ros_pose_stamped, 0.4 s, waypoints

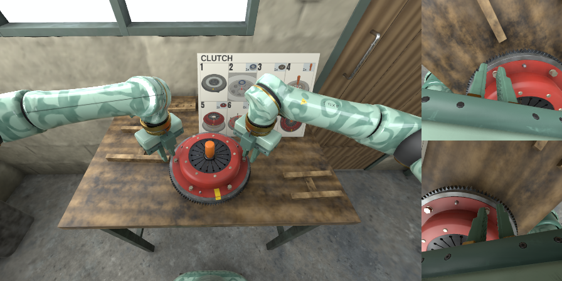R 447 -117 97, 0 0 -100, -70 -71 0, 17. L 450 129 98, 0 0 -100, 71 -71 0, 17. Base. Head 0 50. Camera 157 0 514, 64 0 -77, 0 -100 0
right_pose: {position: {x: 0.4473, y: -0.1172, z: 0.0971}, orientation: {x: 0.926, y: -0.378, z: 0.000, w: 0.002}}
right_gripper: {position: 0.0173}
left_pose: {position: {x: 0.4503, y: 0.1287, z: 0.0983}, orientation: {x: 0.924, y: 0.382, z: 0.002, w: 0.001}}
left_gripper: {position: 0.0174}
base: {forward: 0.0000, left: 0.0000, turn_left: 0.000}
head: {pan: -0.001, tilt: 0.873}

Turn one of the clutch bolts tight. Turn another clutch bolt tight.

right_pose: {position: {x: 0.4513, y: -0.1101, z: 0.0968}, orientation: {x: 0.834, y: -0.552, z: -0.001, w: 0.002}}
left_pose: {position: {x: 0.4468, y: 0.1207, z: 0.0981}, orientation: {x: 0.714, y: 0.700, z: 0.002, w: 0.000}}
base: {forward: 0.0001, left: 0.0000, turn_left: 0.000}
